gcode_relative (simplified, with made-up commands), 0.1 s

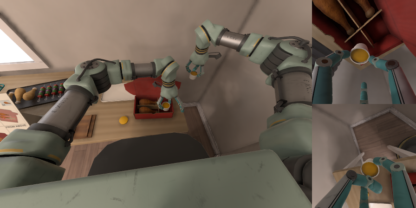R 607 -328 188, 16 -18 -97, -64 73 -24, 49, tips 0 29 102, 29 17 148, -30 18 147. L 434 -136 105, -14 -10 -98, 96 -24 -11, 83, tips 0 21 148, 41 -22 147, -70 -41 146. Base. Head -8 56. Camera 98 -12 631, 55 -7 -83, -13 -99 0

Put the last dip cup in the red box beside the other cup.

T1 G91 G1 X0.0 Y0.0 Z0.0 A0.0 B0.0 C0.0 S34.4
T2 G91 G1 X0.0 Y0.0 Z0.0 A0.0 B0.0 C0.0 S68.3
